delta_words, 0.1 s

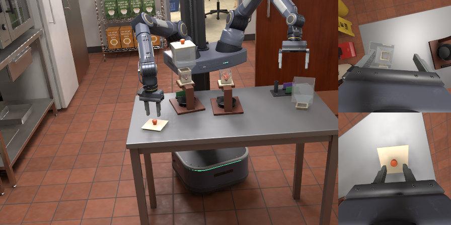R -145 829 1678, 0 100 0, -92 0 38, 46. L 546 681 1779, -14 87 -47, -95 2 31, 110. Base. Camera 1701, -4 44 90, 100 8 0

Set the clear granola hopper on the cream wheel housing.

R right 0 L right 41 down 16 near 21 tipaway 2 cw 3 B500500500
